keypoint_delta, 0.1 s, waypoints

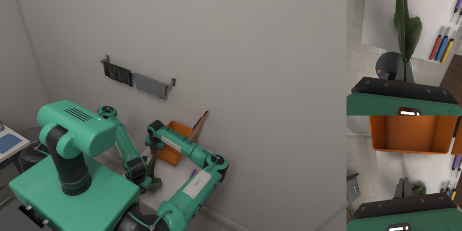R -13 924 818, 3 100 7, 96 -1 -29, 2. L -67 926 578, 8 99 14, 92 -2 -40, 2. Base. Camera 1063, 6 61 79, 99 -10 0

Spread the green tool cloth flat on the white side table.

R522473495497499505505499500 L510473502496500501504499497 B500501500
